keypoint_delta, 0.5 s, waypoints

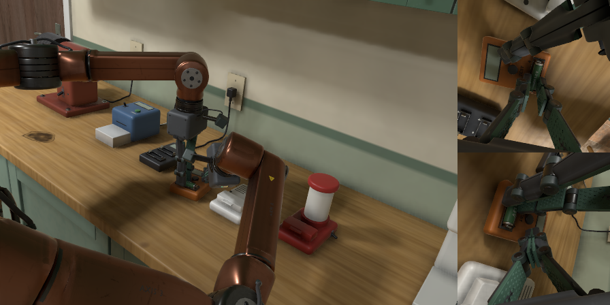R 5 526 926, -21 63 74, -18 -77 61, 0. L -55 518 903, 0 100 0, -45 0 -89, 13. Camera 1468, 5 44 90, 99 -11 0

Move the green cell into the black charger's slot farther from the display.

R500503500501502499501502499 L500481501506500512495500488
